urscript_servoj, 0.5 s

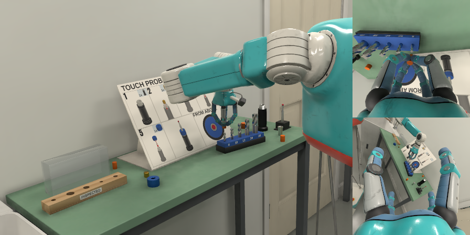R joints 16 37 20 117 -65 86 -122, 378 -258 309, 16 97 -17, 97 -19 -14, 126, tips 0 -73 123, 72 0 123, 0 72 123, -72 0 123. L joints 60 48 -54 90 68 -86 24, 538 249 105, 18 -3 -98, -89 42 -17, 6, tips 0 8 122, 11 0 123, 0 -12 123, -9 0 122. Torso joints 516. Base. Camera -744 698 493, 94 -21 -26, -23 -97 -6
servoj([0.2761, 0.6519, 0.3434, 2.0348, -1.1365, 1.4954, -2.1377]) # right
rq_move(0) # right
set_thumb([0.000, -0.073, 0.123]) # right
set_index([0.072, 0.000, 0.123]) # right
set_middle([0.000, 0.072, 0.123]) # right
set_ring([-0.072, 0.000, 0.123]) # right
servoj([1.0417, 0.8452, -0.9422, 1.5715, 1.1849, -1.5063, 0.4145]) # left
rq_move(242) # left
set_thumb([0.000, 0.008, 0.122]) # left
set_index([0.011, 0.000, 0.123]) # left
set_middle([0.000, -0.012, 0.123]) # left
set_ring([-0.009, 0.000, 0.122]) # left
set_torso([0.516])
set_base([0.000, 0.000, 0.0000])

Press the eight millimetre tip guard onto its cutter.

servoj([1.0199, 0.8328, -0.9322, 1.5214, 1.2224, -1.4864, 0.3704]) # left
rq_move(255) # left
set_thumb([0.001, -0.012, 0.108]) # left
set_index([-0.023, -0.002, 0.093]) # left
set_middle([0.002, 0.023, 0.093]) # left
set_ring([0.022, -0.002, 0.097]) # left
set_base([0.000, 0.000, -0.0001])
